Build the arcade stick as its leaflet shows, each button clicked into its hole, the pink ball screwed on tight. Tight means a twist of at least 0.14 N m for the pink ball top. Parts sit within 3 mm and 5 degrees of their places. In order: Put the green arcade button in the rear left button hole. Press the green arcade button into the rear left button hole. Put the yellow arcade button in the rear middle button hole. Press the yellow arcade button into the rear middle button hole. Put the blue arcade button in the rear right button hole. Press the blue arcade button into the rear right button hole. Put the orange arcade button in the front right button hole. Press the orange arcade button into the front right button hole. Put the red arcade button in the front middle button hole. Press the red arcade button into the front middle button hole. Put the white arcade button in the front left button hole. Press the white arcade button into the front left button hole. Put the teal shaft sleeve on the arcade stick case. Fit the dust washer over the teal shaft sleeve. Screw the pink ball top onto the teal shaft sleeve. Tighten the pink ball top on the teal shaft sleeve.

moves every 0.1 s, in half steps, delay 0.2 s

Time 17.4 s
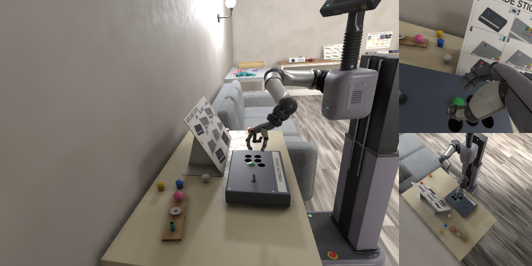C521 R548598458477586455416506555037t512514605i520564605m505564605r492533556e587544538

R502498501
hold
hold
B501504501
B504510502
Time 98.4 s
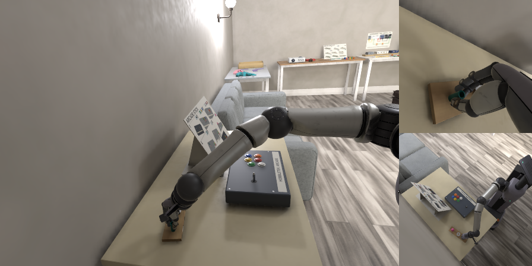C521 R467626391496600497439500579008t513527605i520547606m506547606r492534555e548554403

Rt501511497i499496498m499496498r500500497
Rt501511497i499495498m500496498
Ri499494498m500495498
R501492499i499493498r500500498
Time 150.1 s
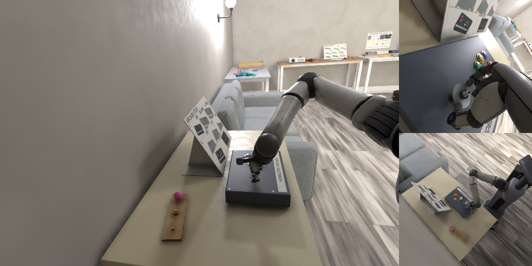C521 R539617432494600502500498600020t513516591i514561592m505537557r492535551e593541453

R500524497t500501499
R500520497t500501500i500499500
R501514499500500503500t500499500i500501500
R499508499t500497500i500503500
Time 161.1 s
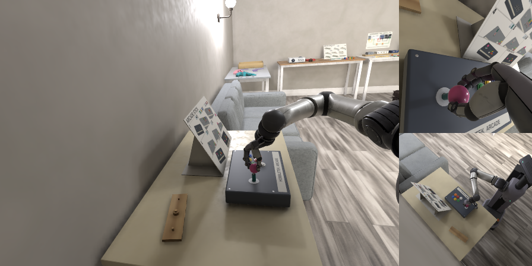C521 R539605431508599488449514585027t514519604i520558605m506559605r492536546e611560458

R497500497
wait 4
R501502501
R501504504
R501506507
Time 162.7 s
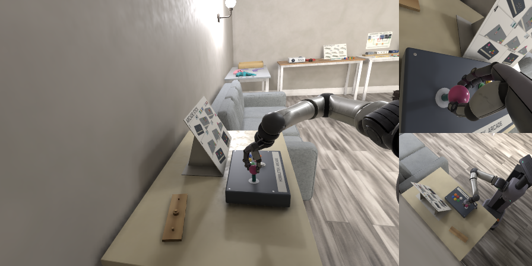C521 R539607432507599488448514585027t514519604i520558605m506559605r492536546e612562458

R501502499500598500500e429398488
R503502500500628500500
R504502499501648499500
R503502497501658499500
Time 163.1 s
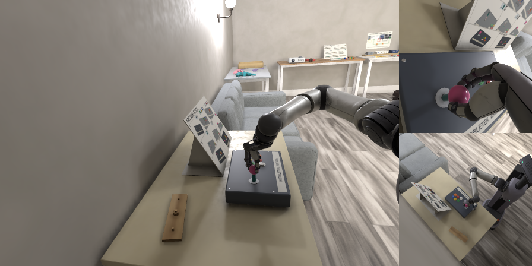C521 R539607432502599485485515598027t513519604i520558605m506559605r492536546e604549457

R504502496501662499500
R503502494501664499500
R503502494500664500500
R501502493500664500500
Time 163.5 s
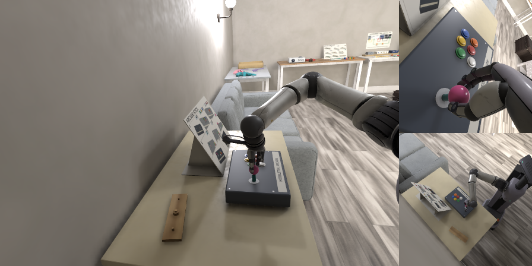C521 R539607432491599488563515576027t513519604i520558605m506559605r492536546e592539452

R501502493500664500500e493514501
R500502492500664497500
R499502493499664499500
R499502493499664499500
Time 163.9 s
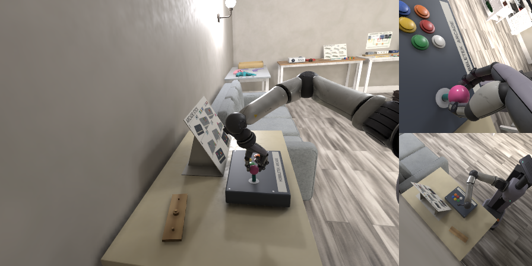C521 R540607432485599500599515501027t513519604i520558605m506559605r492536546e589540451

R496502493500664500500
R494502494499664499500
R494502494499664499500
R494502497497664500500
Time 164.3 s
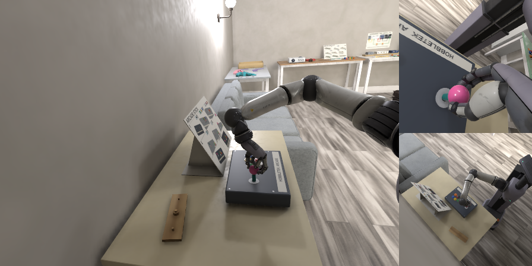C521 R540607432490599512565516426027t513519604i520558605m506559605r492536546e597545455

R494502497499664501500
R494502497499664501500
R493502499499664501500
R494502500497660503500t501513497i499494499m499494499
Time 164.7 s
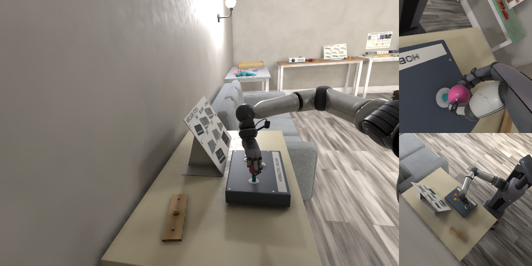C521 R540607431502599516486516402027t513519604i520558605m506559605r492536546e612559458

R494502500497642503500t500504500i500498500m500498500
R496502501497618503500t500499500i500501500m500501500
R496502501497578503500t500498500i500502500m500502500
R497502500500544503500t501497500i500504500m500503500
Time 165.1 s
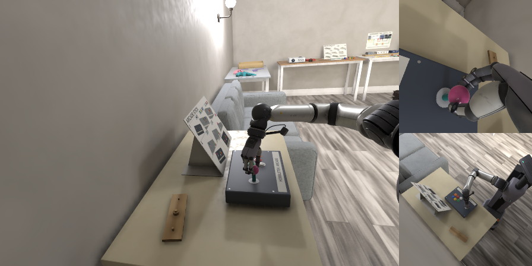C521 R539607431512599510421515440029t512518605i520558605m506560605r492536546e622572457

Rt501497500i500504500m500504500
Rt501497500
R500498497500502500500i500503500r500499501
Rt500499500r500499504
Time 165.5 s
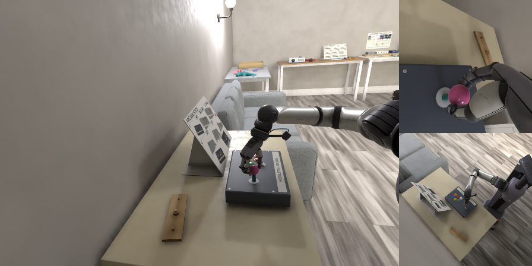C521 R539608431512599507411514456036t513514605i520563605m506564605r492536546e624574456

R500498500500496500500r500499504
R499500499501474496500r500499505
R499500496506446492500r500499505
R500502494511410486500r500499504
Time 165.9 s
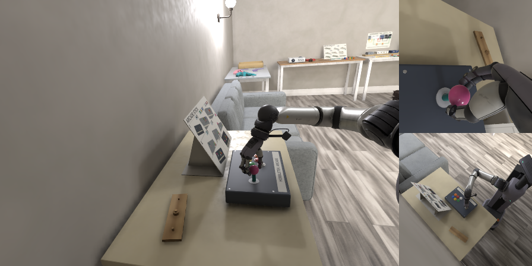C521 R539608432512599507413514454039t513513605i520564605m506565605r492534551e624573456

R501502493518380482500r500500503
R501500493524360485500
R503498492527350487500
R504498493530346493500
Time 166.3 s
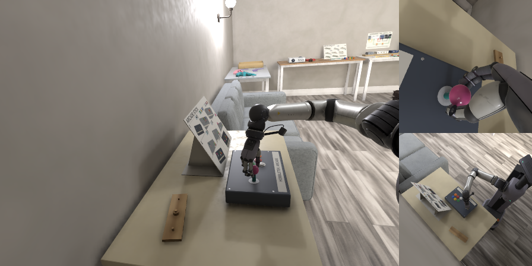C521 R539608431512597523451526417039t513513605i520565605m506565605r492534555e615563458

R509500494531344500500
R510500496531344506500
R513500499528344511500
R511500503524344516500
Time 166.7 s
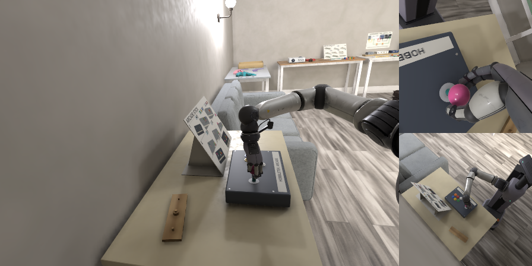C521 R539608431487591539526541413039t513513605i520565605m506565605r492534555e605552457

R510500504518344516500
R507500507510344513500
R506500509506344509500
R501498510503344503500
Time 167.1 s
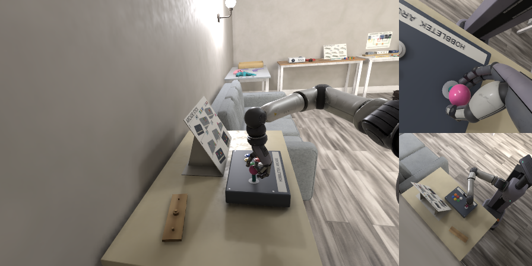C521 R540608432452585522576553464039t513513605i520565605m506565605r492534555e608555458

R499500510501344501500
R496498510501344499500
R494500508500344500500
R493498507500344500500
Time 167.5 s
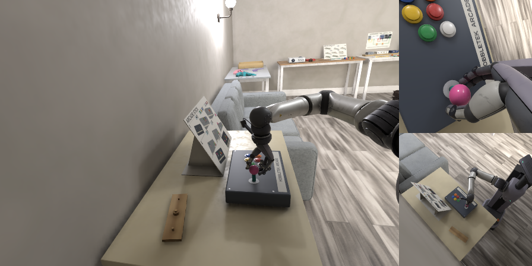C521 R540608432449584479577555532039t513513605i520565605m506565605r492534555e612560458

R491500506500344500500
R489498503500344500500
R487500501501344501500
R487498499501344501500
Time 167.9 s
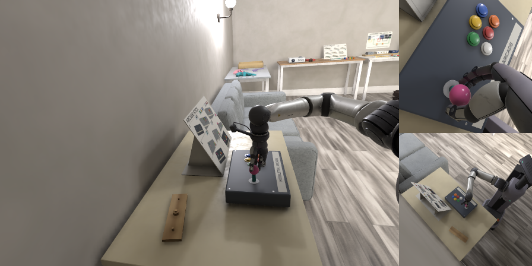C521 R539608432481584449529555579039t513513605i520565605m506565605r492534555e613561458

R487500496501344501500
R490498493501342499500
R492500491501342499500
R492498489500342500500
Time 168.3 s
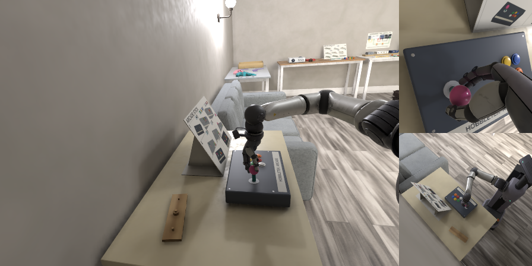C521 R539608432525584452461554574039t513513605i520565605m506565605r492534555e610557458

R494498489500348500500t499505500i500496500m500496500
R494498489500366500500i500495500m500495500
R499498490500390500500t500505500i500495500m500495500
R499500493500426500500t500500499i500495500m500495500
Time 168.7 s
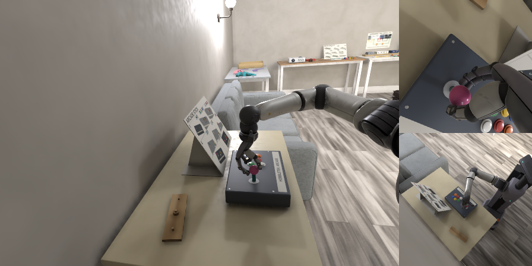C521 R539608432553584485420555523033t513516605i520562605m506562605r492534555e606552457

Rt499500500i500495500m500495500
Ri500495500m499500500
Rt499506499i499499499m500499499
Rt500513498i499497499m500497499r500500498
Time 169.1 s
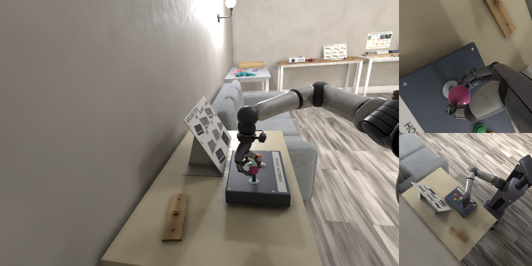C521 R538608432555584502416555497030t513514605i520557606m505558606r492534555e604550457

R501498499t501515497i499496498m500495498
R500498500500504500500t501513498i499495499r500500497
R500498500500526500500i499493498m500494498
R500498503500554500500i499493499r500500498
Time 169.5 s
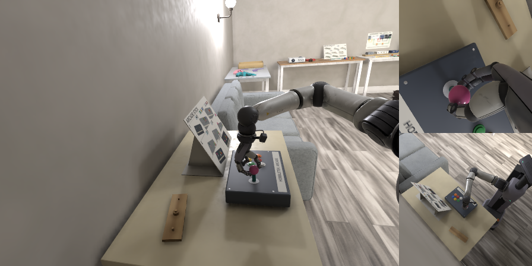C521 R539608432555584502416555497028t513517604i520558605m505558605r492534553e604550457

R501498507501592501500t501513498r500500498
R503498508501622501500
R506498509501642501500t502514497r500500498
R508498509500652500500m499493498r500500498
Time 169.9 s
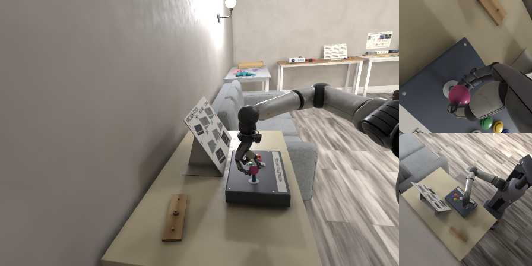C521 R539608432551584482421554529028t513517605i520557605m506558605r492534551e606553458

R510498507500656500500r500500498
R513500504500658500500t503514497i499493498r500501498
R514500503500658500500i499492498
R514498500500658500500t503515497
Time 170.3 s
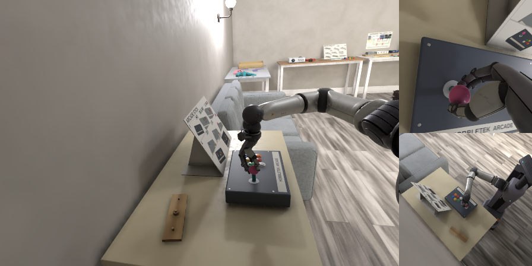C521 R539608432522584450467554577027t513518605i520558606m505558605r492534548e611558458

R514498497500658500500i499491498m500492498r500501499
R513498493500658500500t502517496
R511498492500658500500m500492497r500501499
R509500489500658500500
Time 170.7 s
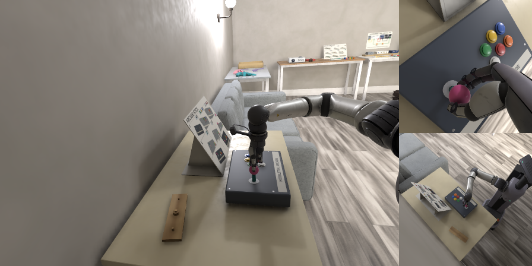C521 R540608432477584451535555576027t513518605i520558606m505558605r492536547e613561458

R509500486500658500500
R504500484500660500500
R503498483499660499500
R499498484499658499500
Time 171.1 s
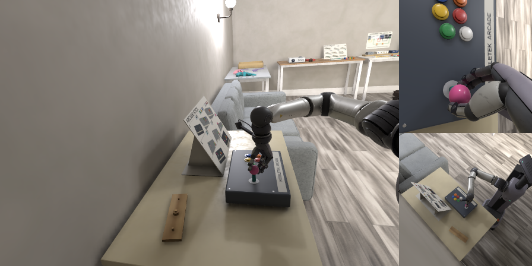C521 R540608432447584484580555525027t513518605i520558606m505557605r492536547e612560458

R496498484500658500500
R494498486500658500500
R492498486500658500500
R489498489499658501500
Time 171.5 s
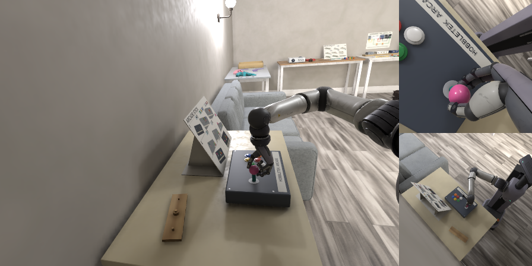C521 R540608432453584529572555457027t513518605i520558606m505558605r492536547e607554458

R487498490499658501500
R486498494500658503500e482488496
R486498497501658501500
R486498500500656500500t502513497i499492498m500494498
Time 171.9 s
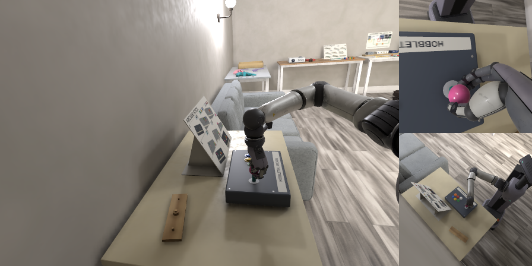C521 R539608431490584554516555418027t513518605i520558606m505558605r492536547e603549457

R487498501500638500500t501504499i500497499m500498499
R490498501499612501500t500499500i500501500m500501500
R494498500501574501500t500498500i500502500m500502500
Rt500497500i499504500m500503500
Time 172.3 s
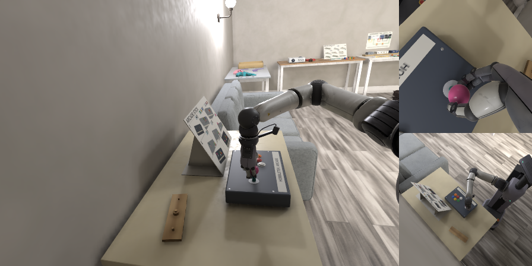C521 R539608431530584546455555429029t514516605i521558606m505558605r492536547e602549456

R500500497500518500500t500497500i500505500m500504500
R500500497500506500500t500497500i500505500m500505500r500499504
Rt500499500
Rr500500505
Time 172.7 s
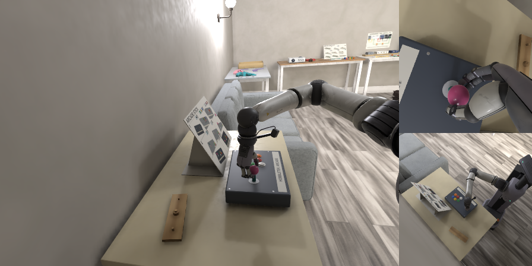C521 R539608431537584540443555439037t513513605i520564606m505563605r492536547e602549456

R501498499500496500500t500501500r500499505
R503498497500474500500
R506498494500446500500r500499503
R509498494500408500500
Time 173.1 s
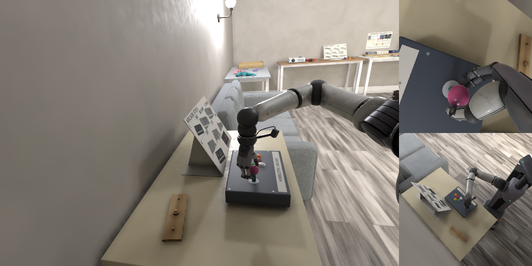C521 R539608431536584541445555437039t513513605i520565606m505565605r492534554e602549456

R511498494500376500500
R513498496500356500500
R513498499500346500500
R513500499500342500500
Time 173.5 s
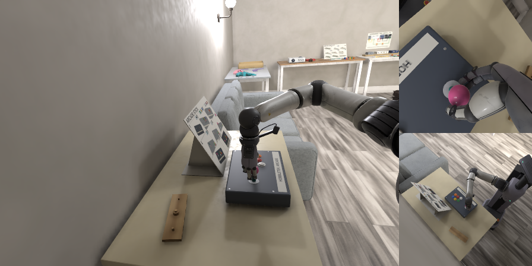C521 R539608431509584554487555417039t513513605i520565606m505565605r492534555e603549457

R511500503500342500500
R511500506501342499500
R510500507501342499500
R507498507501342499500
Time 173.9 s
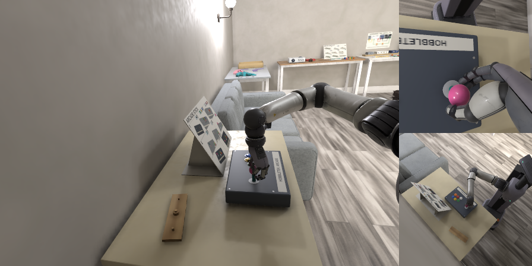C521 R540608431466584542552555435039t513513605i520565606m505565605r492534555e606552458

R504498510500340500500
R501498510500340500500
R500500511500340500500
R496500510500342500500
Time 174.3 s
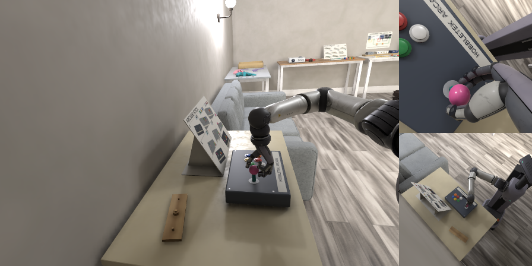C521 R540608432445584502584555496039t513513605i520565606m505565605r492534555e610558458

R494498508501342499500
R491498508501342499500
R490498507501342501500
R489500503500340500500
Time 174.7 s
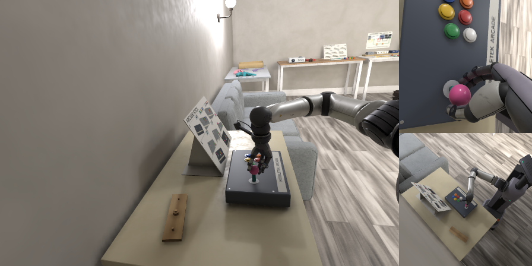C521 R540608432462584461559554560039t513513605i520565606m505565605r492534555e613560458

R487500501500340500500
R487500499501340499500
R487498496500340500500
R489498491500342500500
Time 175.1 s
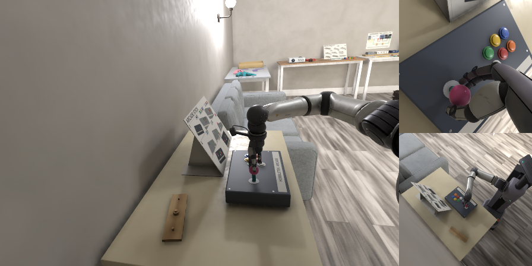C521 R539608432504584446494555584039t513513605i520565606m505565605r492534555e612559458

R490498490500342500500
R492498489501342501500
R494498489501344501500t499505500i500495500m500496500
R497498489500362500500i500494500m500495500
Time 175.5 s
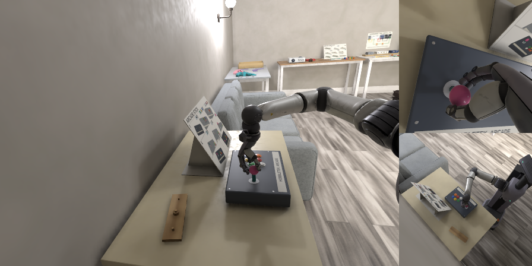C521 R539608432544584467434555551039t513513605i520565606m505565605r492534555e608554458

R499500490500386500500t500505500i500494500
R499500493500426500500t500500499i500494500m500495500
Rt499500500i500494500
R499500499500484500500i499494500m500495500
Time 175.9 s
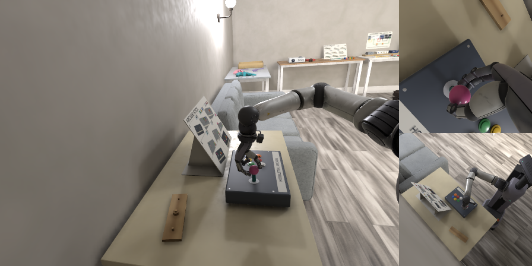C521 R539608432554584501416554500030t513516605i520558606m505559605r492534555e604551457

R500498497500494500500t500506499i499498499m500500499
R501498499t500514497i499496498m500498498r500500498
Rt501520495i499493497m500495497
Ri499491498m500494498r500500498
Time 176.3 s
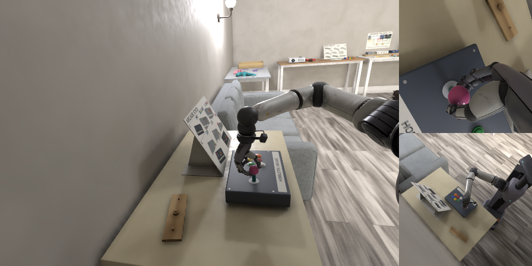C521 R539608432554584504416555494028t513516604i520557606m505558605r492534555e604551457

R499498499500504500500m500493498r500500498
R497498500500526500500r500500498
R500498503500554500500i498490497r500500498
R500498506500592500500r500500498
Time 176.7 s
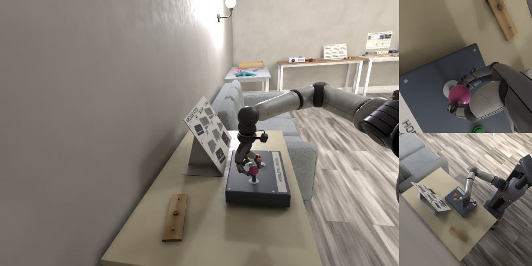C521 R539608432554584503416554496027t513517604i520556606m505557604r492534552e604551457

R503498508500622500500
R504498510500642500500r500500498
R507498510500652500500
R510498507500656500500t503517496r500501498
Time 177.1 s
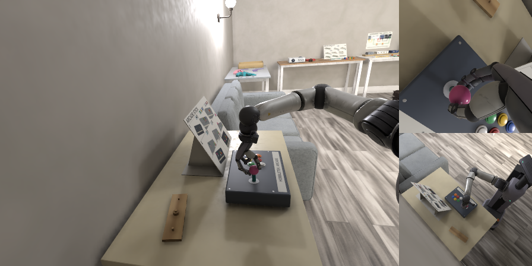C521 R539608432547584474427554541027t512518604i520556605m505557604r492534550e607554458

R511498506500658500500
R514498503500658500500
R514498500500658500500r500501499
R514498497500658500500
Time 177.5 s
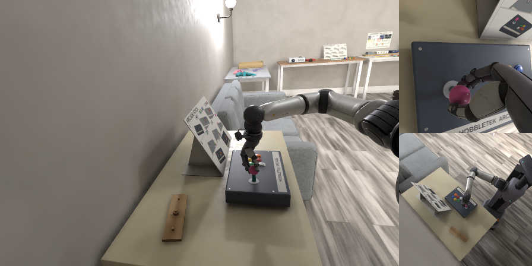C521 R539608432512584447481554582027t512518604i520556605m505557604r492535548e612559458

R514498494500658500500
R511498492500660500500
R511498489500658500500
R509498486500658500500
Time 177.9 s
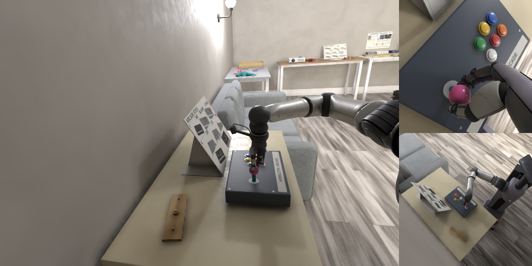C521 R540609432468584455548555569027t513518604i520557605m505557604r492536547e613561458

R506498486500658500500
R503498483499658499500
R500498483499658499500
R497498483499660501500
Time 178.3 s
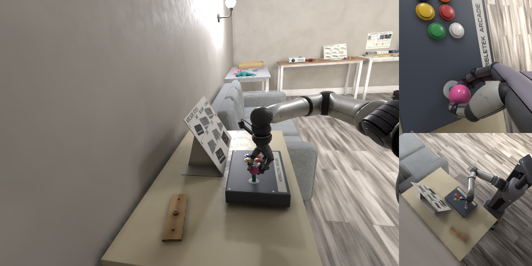C521 R540608432446584494583555511027t513518604i520557605m505558604r492536547e611558458

R494498486499660501500
R492498486500660500500
R489498489500658500500
R487498490500658500500
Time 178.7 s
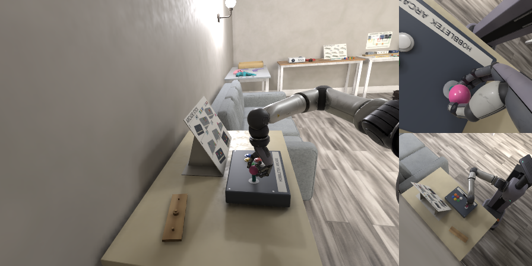C521 R540609431459584536563555445027t513518604i520557605m505557604r492536547e606553458

R487498493500658503500
R486498497500658503500
R486498497499654501500t501513497i499492498m500495499
R487498501500636500500t500504500i500497500m500498500
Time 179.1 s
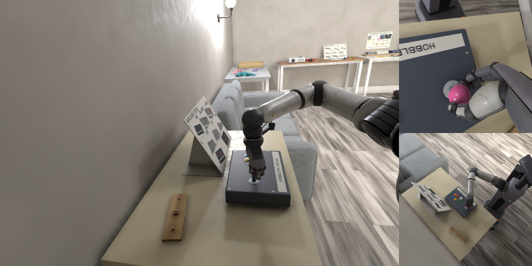C521 R539609431500584555500555416027t513518604i520557605m505557604r492536547e603549457

R490498501500612500500t500499500i500501500m500501500
R493498501500574500500t500498500i500502500m500502500
Rt500497500i499503500m500503500
R499498499500518500500t501497500i500504500m500504500
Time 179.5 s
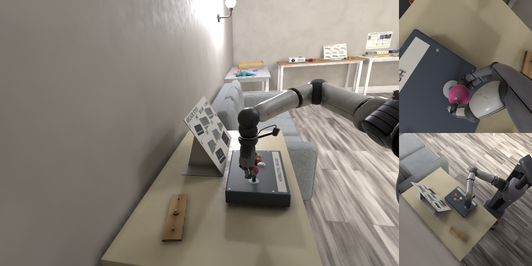C521 R539608431533584544450555433031t513515605i520558606m505559605r492536547e602548456

Rt500497500i500506500m500505500r500499504
Rt500499500
Rt499501500r500499505
R501500499501496501500r500499504
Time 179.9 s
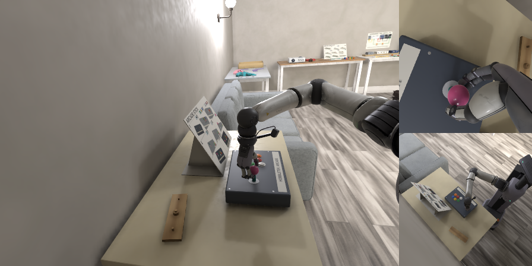C521 R539608431536584541445555437039t513512605i520564606m506564605r492535550e602548456

R503500497501474501500r500499504
R506498494500446500500
R509498494500408500500
R511498494500376500500
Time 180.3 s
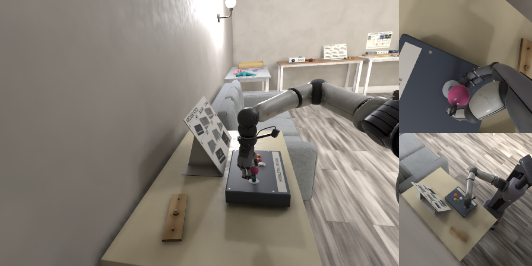C521 R539609431531584545451555432039t512514605i520565606m506565605r492534555e602548456

R513498496500356500500
R514498497501348499500
R513500499501344499500
R511500503501342499500
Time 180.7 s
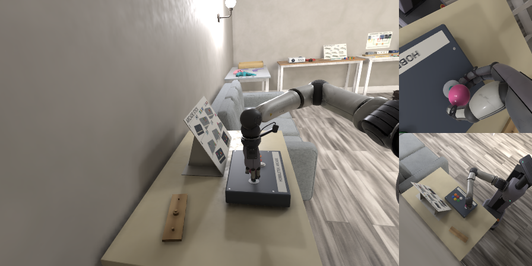C521 R539608431495584554506555416038t512514605i520565606m506565605r492534555e603549457

R511500506500342500500
R508498509500342500500
R507498510500342500500
R504498510501342499500
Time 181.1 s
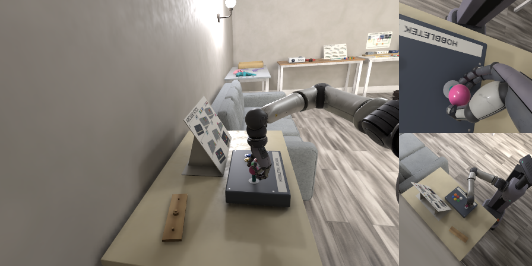C521 R540608432456584533566555449038t512514605i520565606m505565605r492534555e607554458

R501498510501342499500
R499500510501342499500
R496500510501342499500
R494500508500342500500
